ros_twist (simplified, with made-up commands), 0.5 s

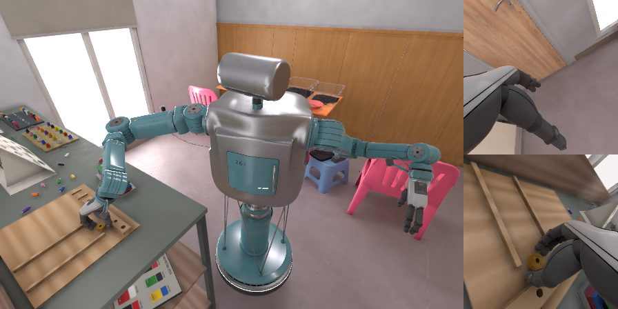R 480 -463 25, 0 0 -100, 22 -98 0, 43, tips 15 18 124, 24 76 125, 6 76 125. L 145 540 49, 0 0 -100, -100 0 0, 96, tips 15 12 123, 21 -106 124, 4 -106 125. Base. Camera 837 151 676, -79 -27 -56, -31 95 -1

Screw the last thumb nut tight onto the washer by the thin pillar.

right_twist: {linear: {x: 0.000, y: 0.000, z: 0.000}, angular: {x: 0.00, y: 0.00, z: 0.00}}
right_gripper: {position: 0.028}
right_thumb: {thumb_x: 0.000, thumb_y: 0.009, thumb_z: 0.000}
right_index: {index_x: 0.000, index_y: -0.009, index_z: 0.000}
right_middle: {middle_x: 0.000, middle_y: -0.012, middle_z: 0.000}
left_twist: {linear: {x: 0.000, y: 0.000, z: 0.000}, angular: {x: 0.00, y: 0.00, z: 0.00}}
left_gripper: {position: 0.096}
left_thumb: {thumb_x: 0.000, thumb_y: 0.000, thumb_z: 0.000}
left_index: {index_x: 0.000, index_y: 0.000, index_z: 0.000}
left_middle: {middle_x: 0.000, middle_y: 0.000, middle_z: 0.000}
cmd_vel: {linear: {x: 0.000, y: 0.000}, angular: {z: 0.000}}
